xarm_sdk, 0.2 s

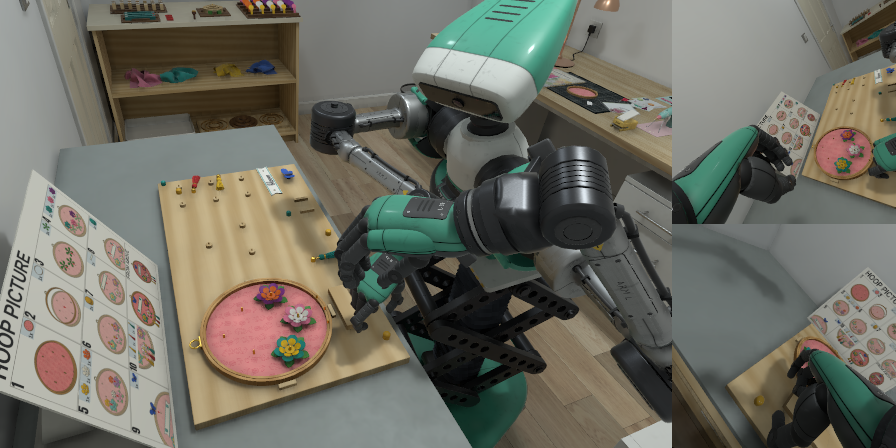R 359 231 878, -1 0 -100, 88 47 -1, 32, tips 16 15 108, 16 79 109, 7 44 74, -10 40 66, -22 39 60. L 440 383 1157, 20 -16 -97, -77 59 -26, 12, tips 15 -33 125, 21 -60 125, 4 -60 126, -12 -61 122, -28 -63 109. Base. Camera 583 724 1504, -21 -76 -61, -97 22 6
right.set_servo_cartesian([358.8, 231.1, 877.5, -179.6, 0.1, 118.3])
right.set_gripper_position(281)
right.move_thumb(15.7, 14.7, 108.0)
right.move_index(15.5, 79.3, 108.7)
right.move_middle(6.5, 43.5, 74.3)
right.move_ring(-9.9, 40.4, 66.0)
right.move_little(-21.5, 38.7, 59.5)
left.set_servo_cartesian([439.7, 382.6, 1156.8, -165.0, -0.5, -127.6])
left.set_gripper_position(106)
left.move_thumb(14.7, -33.3, 124.7)
left.move_index(21.0, -60.1, 125.3)
left.move_middle(4.1, -60.3, 125.6)
left.move_ring(-12.5, -61.1, 121.8)
left.move_little(-27.5, -63.0, 109.3)
base.move(0.0, 0.0, 0.0)

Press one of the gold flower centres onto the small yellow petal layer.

right.set_servo_cartesian([342.6, 239.3, 870.2, -180.0, -0.2, 120.0])
right.set_gripper_position(280)
right.move_thumb(15.6, 14.6, 108.1)
right.move_index(15.2, 79.4, 108.7)
right.move_middle(6.5, 43.6, 73.6)
right.move_ring(-9.9, 40.4, 65.8)
right.move_little(-21.1, 39.3, 59.2)
left.set_servo_cartesian([440.0, 382.4, 1156.6, -165.1, -0.5, -127.6])
left.set_gripper_position(107)
left.move_thumb(14.6, -32.9, 124.6)
left.move_index(21.0, -60.1, 125.6)
left.move_middle(4.1, -60.5, 125.7)
left.move_ring(-12.5, -60.8, 121.8)
left.move_little(-27.3, -63.4, 109.3)
base.move(-0.1, -0.2, 0.0)
